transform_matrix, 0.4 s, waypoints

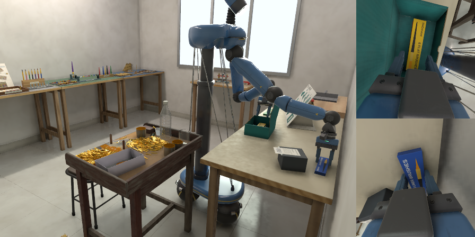R 581 -593 19, -5 -23 -97, 93 -36 4, 46. L 303 -140 111, -13 -45 -88, -96 28 0, 58. Base. Camera 137 -1874 596, -23 92 -30, 97 25 2
right matrix: 0.363 0.931 -0.049 0.581 0.904 -0.364 -0.226 -0.593 -0.229 0.037 -0.973 0.019; gripper: 0.046
left matrix: -0.244 -0.961 -0.129 0.303 -0.848 0.276 -0.453 -0.140 0.471 -0.001 -0.882 0.111; gripper: 0.058
base: 0.000 0.000 0.000

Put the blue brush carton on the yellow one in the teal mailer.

right matrix: 0.359 0.932 -0.048 0.581 0.906 -0.360 -0.223 -0.593 -0.226 0.037 -0.974 0.025; gripper: 0.043
left matrix: -0.244 -0.961 -0.130 0.303 -0.847 0.277 -0.453 -0.140 0.471 -0.001 -0.882 0.117
base: 0.000 0.000 0.001
